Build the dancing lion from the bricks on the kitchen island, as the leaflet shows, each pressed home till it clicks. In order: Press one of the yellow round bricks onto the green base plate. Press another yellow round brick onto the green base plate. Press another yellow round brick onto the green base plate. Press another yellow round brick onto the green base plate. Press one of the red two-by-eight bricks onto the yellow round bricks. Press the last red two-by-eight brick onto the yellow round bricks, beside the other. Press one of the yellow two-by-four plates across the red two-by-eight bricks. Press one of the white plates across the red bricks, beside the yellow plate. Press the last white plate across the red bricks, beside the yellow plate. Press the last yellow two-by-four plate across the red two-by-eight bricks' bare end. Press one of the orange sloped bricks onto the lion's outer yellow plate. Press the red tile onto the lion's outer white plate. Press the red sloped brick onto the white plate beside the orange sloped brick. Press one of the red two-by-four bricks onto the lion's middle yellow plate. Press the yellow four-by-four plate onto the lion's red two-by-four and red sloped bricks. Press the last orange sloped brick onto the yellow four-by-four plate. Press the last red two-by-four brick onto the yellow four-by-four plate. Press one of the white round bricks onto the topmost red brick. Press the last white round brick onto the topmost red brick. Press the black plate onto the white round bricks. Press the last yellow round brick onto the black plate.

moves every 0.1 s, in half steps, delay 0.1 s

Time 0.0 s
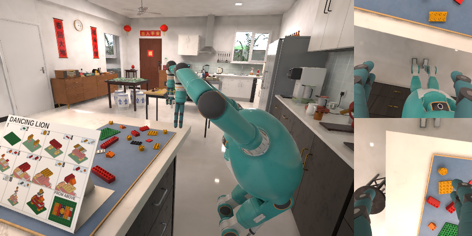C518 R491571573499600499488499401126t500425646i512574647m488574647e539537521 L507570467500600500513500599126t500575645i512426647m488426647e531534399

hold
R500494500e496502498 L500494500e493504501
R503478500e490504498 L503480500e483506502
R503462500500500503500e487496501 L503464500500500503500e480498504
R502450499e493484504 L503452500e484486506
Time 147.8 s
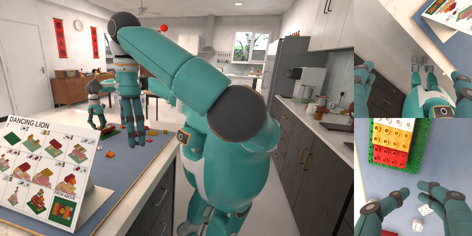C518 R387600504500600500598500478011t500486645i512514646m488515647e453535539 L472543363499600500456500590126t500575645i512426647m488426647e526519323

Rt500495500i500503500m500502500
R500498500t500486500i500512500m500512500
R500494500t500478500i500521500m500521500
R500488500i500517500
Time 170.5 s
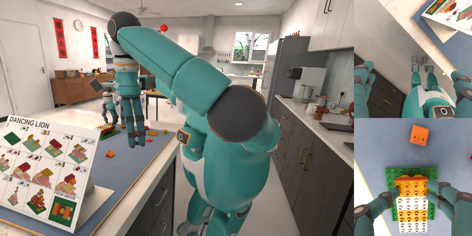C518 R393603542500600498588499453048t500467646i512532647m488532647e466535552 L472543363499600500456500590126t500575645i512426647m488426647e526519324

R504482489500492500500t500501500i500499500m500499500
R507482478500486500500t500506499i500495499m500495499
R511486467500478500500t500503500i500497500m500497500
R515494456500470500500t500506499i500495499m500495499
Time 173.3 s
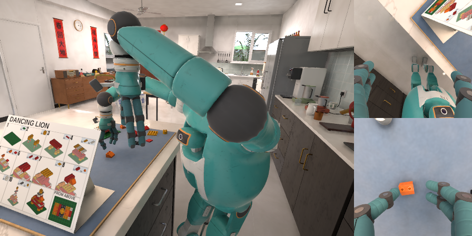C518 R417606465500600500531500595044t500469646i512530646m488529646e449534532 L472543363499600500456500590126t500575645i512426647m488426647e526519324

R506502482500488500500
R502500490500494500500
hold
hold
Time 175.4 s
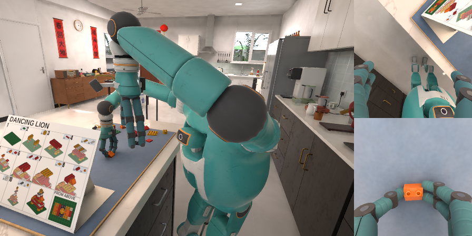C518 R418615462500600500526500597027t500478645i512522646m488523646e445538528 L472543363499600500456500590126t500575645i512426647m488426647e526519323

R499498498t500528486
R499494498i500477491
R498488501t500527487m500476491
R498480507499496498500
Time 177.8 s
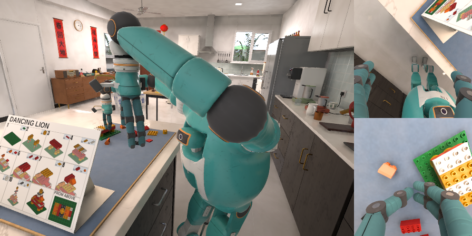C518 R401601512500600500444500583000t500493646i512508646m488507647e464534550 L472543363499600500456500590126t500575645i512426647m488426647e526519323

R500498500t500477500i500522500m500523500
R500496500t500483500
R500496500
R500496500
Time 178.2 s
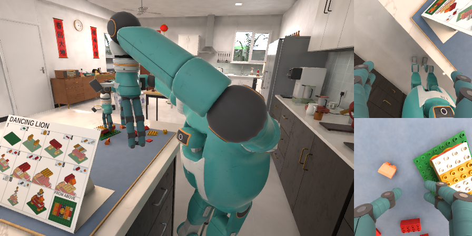C518 R401600512500600500444500583040t500471646i512528647m488528647e464534550 L472543363499600500456500590126t500575645i512426647m488426647e526519323

hold
R500496500
hold
R500498500
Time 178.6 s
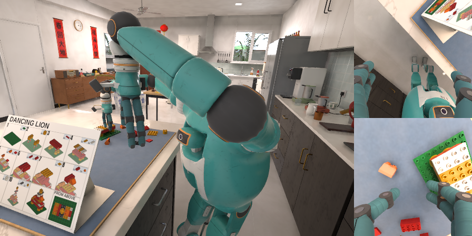C518 R401600512500600500444500583045t500469646i512530646m488530647e464534550 L472543363499600500456500590126t500575645i512426647m488426647e526519323

R500498500
hold
hold
R500502497500502497500t500499500i500501500m500501500
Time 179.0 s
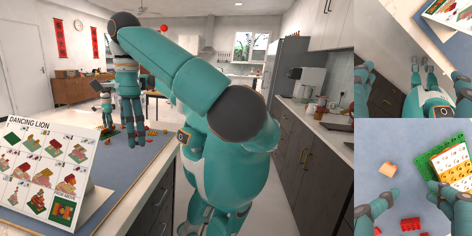C518 R401599512500600500444500583045t500469646i512530646m488530647e465533550 L472543363499600500456500590126t500575645i512426647m488426647e526519323

R499502493502506493500
R499504487505512488500
R500506484507516483500t500499500
R499508480507520481500
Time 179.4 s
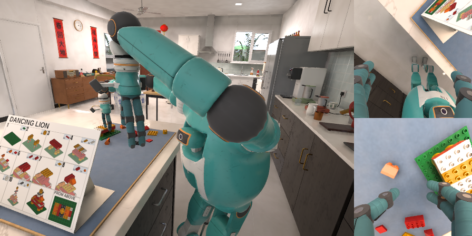C518 R401600510507600502450502586046t500468646i512531646m488531647e462534548 L472543363499600500456500590126t500575645i512426647m488426647e526519323

R500508476509524477500
R500510476510524475500
R499510474510524475500
R500510476509526474500
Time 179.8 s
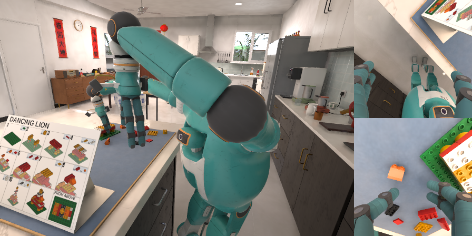C518 R401602505525597505466504594047t500467646i512531646m488531647e453538539 L472543363499600500456500590126t500575645i512426647m488426647e526519323

R500510476507526475500
R500510476509524477500
R500510476509524477500
R500510479507522478500
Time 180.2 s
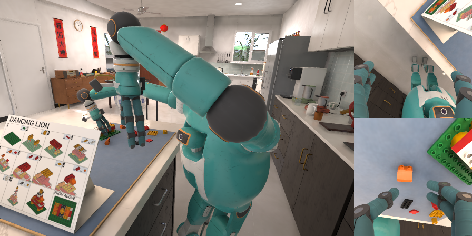C518 R402604500544590504485503599047t500467646i512531646m488531647e445542529 L472543363499600500456500590126t500575645i512426647m488426647e526519323

R500508484507518481500
R501504489505512488500
R501502492503508492500
hold
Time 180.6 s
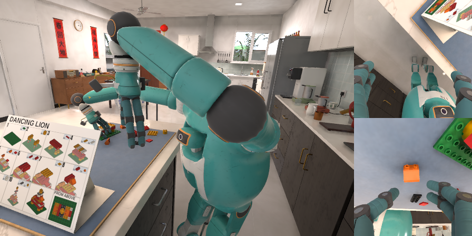C518 R402605497555583501497500600047t500467646i512531646m488531647e440547520 L472543363499600500456500590126t500575645i512426647m488426647e526519323

hold
hold
R500510500
R500520500
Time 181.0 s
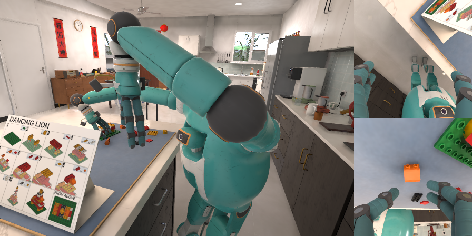C518 R402605496556583501498500600047t500467646i512531646m488531647e439548519 L472543363499600500456500590126t500575645i512426647m488426647e526519323

R500530500
R498534501
R500534500
R500530500t500504500i500496500m500496500
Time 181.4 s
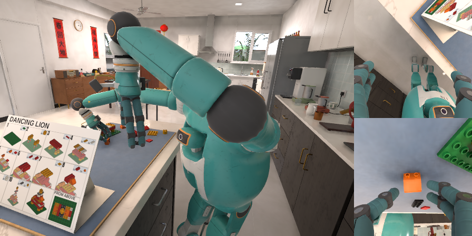C518 R402612496556583501498500600047t500467646i512531646m488531647e439550518 L472543363499600500456500590126t500575645i512426647m488426647e526519323

R500522500t500505500i500495500m500495500
R500512500t500505500m500495500
R500506500t500505500i500495500m500495500
Rt500505500i500495500m500495500
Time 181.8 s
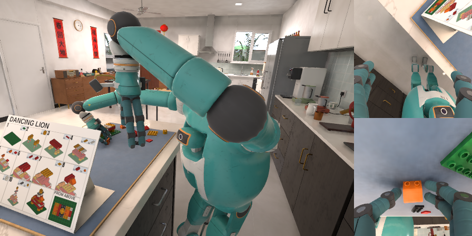C518 R402616497556583501498500600038t500472646i512527646m488527647e439553518 L472543363499600500456500590126t500575645i512426647m488426647e526519323

Rt500505500m500495500
Rt500505500i500495500m500495500
Rt500501500m500498500
Ri500495500m500500499
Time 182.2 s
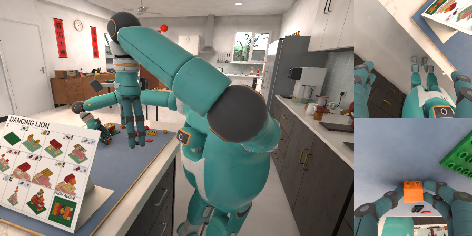C518 R402616497556583502498499600031t500477646i512526647m488523647e439553517 L472543363499600500456500590126t500575645i512426647m488426647e526519323

hold
Rt500506498i500496499m500495499
Rt500511497i500493498m500491498
Rt500515495i500489497m500488497
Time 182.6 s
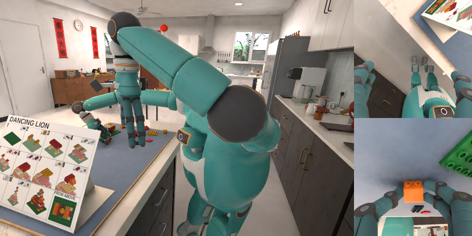C518 R402616497556583502498499600030t500478645i512526647m488523647e439553517 L472543363499600500456500590126t500575645i512426647m488426647e526519323

Rt500512496m500487497
Ri500489497m500486496
hold
R500500497497498500500
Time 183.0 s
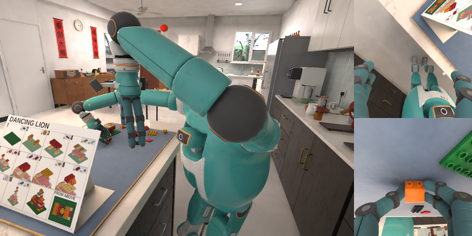C518 R402616497556583502498499600027t500480645i512525646m488523647e439553517 L472543363499600500456500590126t500575645i512426647m488426647e526519323

R500496497i500490498
R500490497498500507500
R502488499499500514500t500507498i500495499m500490497
R504488499498500523500
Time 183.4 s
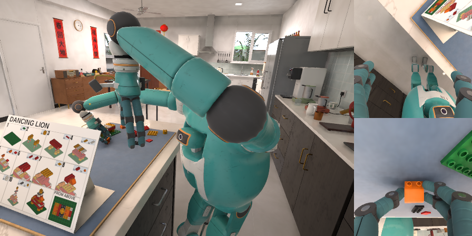C518 R402615496553585501498500600027t500479645i512524646m488522647e439552519 L472543363499600500456500590126t500575645i512426647m488426647e526519323

R504490499498500528500
R506490500498500534500t500508497e535456559
R506490498499500535500e539460557
R507490496499500535500t500509497
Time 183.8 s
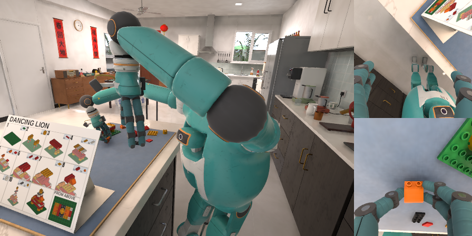C518 R402612496533594501498500600027t500479645i512524646m488522647e445544530 L472543363499600500456500590126t500575645i512426647m488426647e526519323

R507494496498500534500
R506494498496500535500
R506498498497500537500
R507500499499500535500
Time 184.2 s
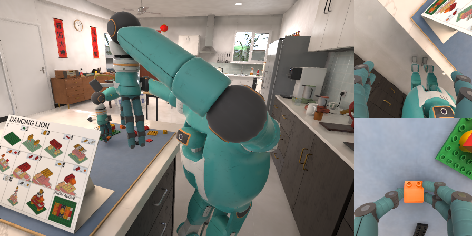C518 R403611495506600500498500600027t500479645i512524646m488522647e454538541 L472543363499600500456500590126t500575645i512426647m488426647e526519323

R506502498499500535500
R505504496499500535500
R506504498499500535500
R506504498496500535500
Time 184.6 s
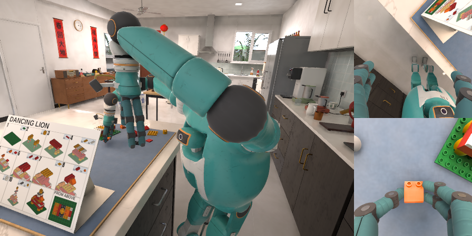C518 R404611495479598500498499600027t500479645i512524646m488522647e462536549 L472543363499600500456500590126t500575645i512426647m488426647e526519323

R506504498496500535500
R506508498499500533500
R506512498499498530500
R503514497500498524500
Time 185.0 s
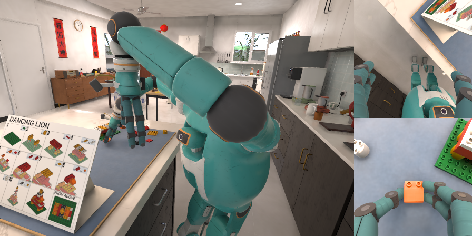C518 R404613494455590499498500600027t500479645i512524646m488522647e468534553 L472543363499600500456500590126t500575645i512426647m488426647e526519323

R502514499499500517500
R502512499498500510500
R500506500
R500502500501500502500
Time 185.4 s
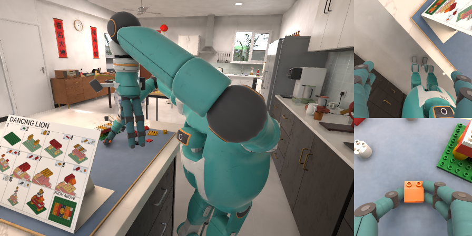C518 R405615494446584498498501600027t500479645i512524646m488522647e469535554 L472543363499600500456500590126t500575645i512426647m488426647e526519323

hold
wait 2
Rt500504499i500498500m500495499
Rt500501500i500499500m500499500
Rt500498500i500502500m500502500
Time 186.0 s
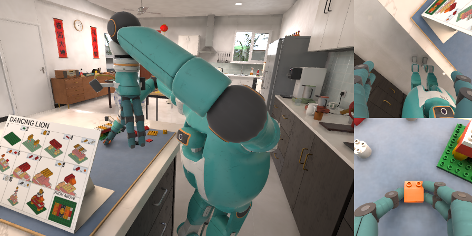C518 R405615494445584499498500600027t500479645i512524646m488522647e469535554 L472543363499600500456500590126t500575645i512426647m488426647e526519323

Rt500497500i500503500m500503500
Rt500496500i500504500m500504500
Rt500493500i500506500m500506500
Ri500503500
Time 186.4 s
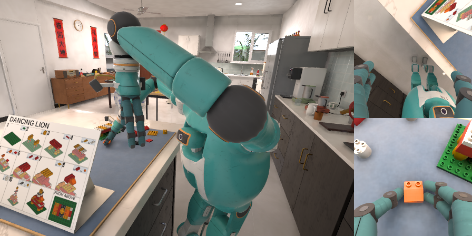C518 R405615494445584499498500600033t500475646i512526646m488525647e469535554 L472543363499600500456500590126t500575645i512426647m488426647e526519323

Ri500502500
Rt500498500
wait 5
R500498500
R500492500
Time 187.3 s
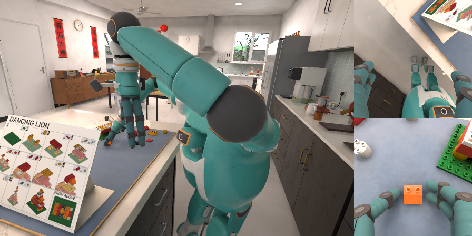C518 R405615494445584499498500600044t500469646i512530647m488530647e469535554 L472543363499600500456500590126t500575645i512426647m488426647e526519323

R500484500
R500476500499500496500
R498474501501500489500
R497478503501500480500
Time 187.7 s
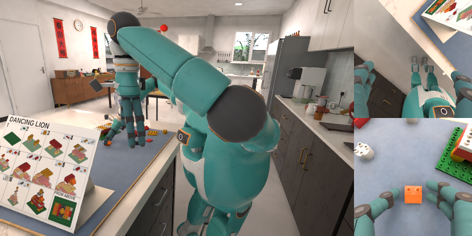C518 R405612494446584498498500600044t500469646i512530647m488530647e470534555 L472543363499600500456500590126t500575645i512426647m488426647e526519323

R496484501502500472500
R496490501502500466500
R496492501503502463500
R496492501501502462500
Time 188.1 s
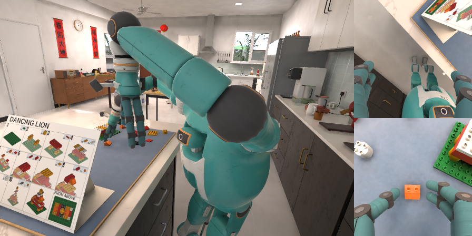C518 R405608494464593499498500600044t500469646i512530647m488530647e468534553 L472543363499600500456500590126t500575645i512426647m488426647e526519323

R496494501501500465500
R496494501502500466500e468502472
R498496501502500472500
R497496500501500480500
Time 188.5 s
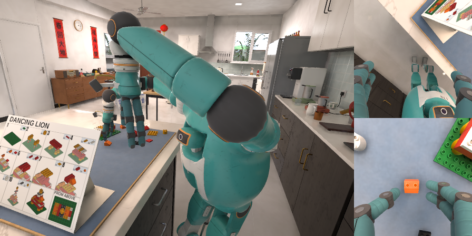C518 R404607494490600500498500600044t500469646i512530647m488530647e461535547 L472543363499600500456500590126t500575645i512426647m488426647e526519323

R500498500501500489500
hold
hold
hold
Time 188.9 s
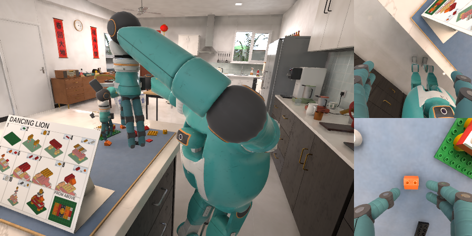C518 R404606494500600500498500600044t500469646i512530647m488530647e458536545 L472543363499600500456500590126t500575645i512426647m488426647e526519323

R499500498500504500500
R499500498500506500500
R497500497500506500500
R497500497500508500500
R497498497500508500500
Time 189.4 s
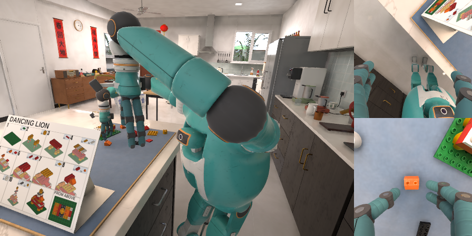C518 R404607494500600500501500600044t500469646i512530647m488530647e457536544 L472543363499600500456500590126t500575645i512426647m488426647e526519323

R499498498500506500500
hold
hold
R499508498
